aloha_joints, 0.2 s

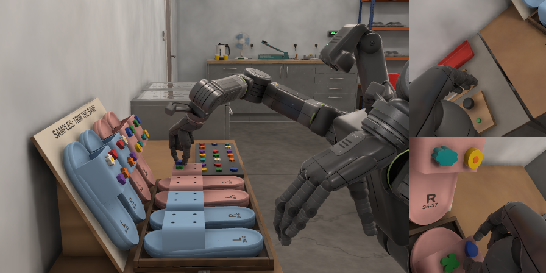R joints 133 37 -103 101 76 -104 111, 580 -223 87, 0 0 -100, 59 -80 0, 16, tips 16 25 124, 15 69 125, 6 43 72, -10 40 63, -21 39 57. L joints 136 96 -67 122 99 -102 27, 359 419 185, 0 0 -100, -100 0 0, 96, tips 15 12 123, 21 -106 124, 4 -106 125, -13 -107 122, -28 -104 102. Torso joints 105. Base. Camera 530 908 432, -2 -97 -24, -100 2 0
[2.365, 1.683, -1.164, 2.138, 1.725, -1.775, 0.475, 1.00, 0.015, 0.012, 0.123, 0.021, -0.106, 0.124, 0.004, -0.106, 0.125, -0.013, -0.107, 0.122, -0.028, -0.104, 0.102, 2.316, 0.649, -1.797, 1.761, 1.327, -1.811, 1.935, 0.16, 0.016, 0.025, 0.124, 0.015, 0.069, 0.125, 0.006, 0.043, 0.072, -0.010, 0.040, 0.063, -0.021, 0.039, 0.057, 0.105, 0.000, 0.000, 0.000]

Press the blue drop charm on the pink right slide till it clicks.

[2.365, 1.683, -1.164, 2.138, 1.725, -1.775, 0.475, 1.00, 0.015, 0.012, 0.123, 0.021, -0.106, 0.124, 0.004, -0.106, 0.125, -0.013, -0.107, 0.122, -0.028, -0.104, 0.102, 2.316, 0.649, -1.797, 1.761, 1.327, -1.811, 1.935, 0.16, 0.015, 0.025, 0.124, 0.015, 0.069, 0.125, 0.006, 0.044, 0.075, -0.010, 0.040, 0.066, -0.021, 0.039, 0.059, 0.105, 0.000, 0.000, 0.000]
